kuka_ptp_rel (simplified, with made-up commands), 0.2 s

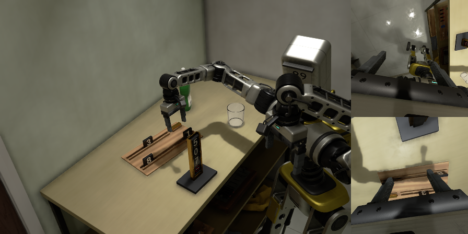R joints 116 79 -103 98 103 -103 -94, 384 -418 196, -4 9 -99, 91 41 0, 82. L joints -13 145 52 82 145 -115 37, 327 237 480, 0 0 -100, 0 -100 0, 110. Torso joints 467. Base. Camera 833 849 1158, -27 -78 -57, -92 39 -9

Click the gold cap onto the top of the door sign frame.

R: PTP_REL {A1 -0.80, A2 3.43, A3 -2.44, A4 -3.17, A5 -3.38, A6 1.88, A7 -6.38}
L: PTP_REL {A1 -0.02, A2 0.03, A3 0.00, A4 -0.06, A5 0.00, A6 -0.02, A7 -0.02}
